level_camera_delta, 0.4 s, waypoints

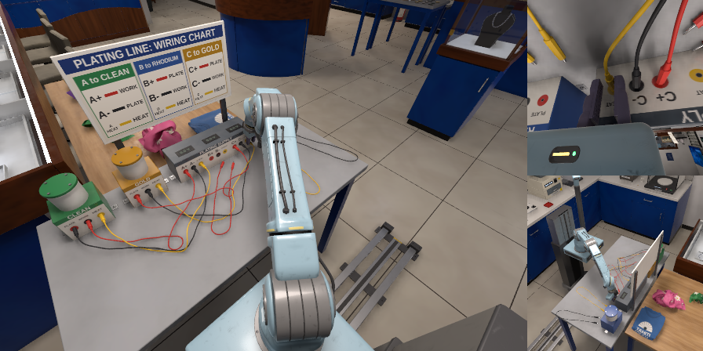R -64 652 827, -18 96 20, -76 -1 -65, 18. Base. Camera 713, 0 73 69, 100 0 0

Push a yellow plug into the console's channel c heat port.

R503492495498500499500 B500500500
